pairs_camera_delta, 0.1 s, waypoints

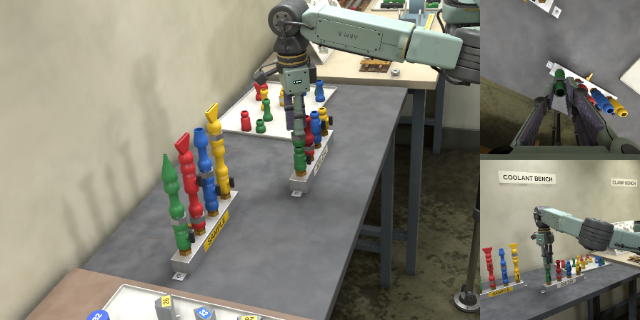R 129 -79 1240, 12 85 51, -11 -49 86, 20. Base. Camera 717, -12 -86 -50

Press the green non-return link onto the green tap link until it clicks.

position x=+3 y=+14 z=+9 grip=-20 | base forward=+0 left=+1 turn_left=+0.1
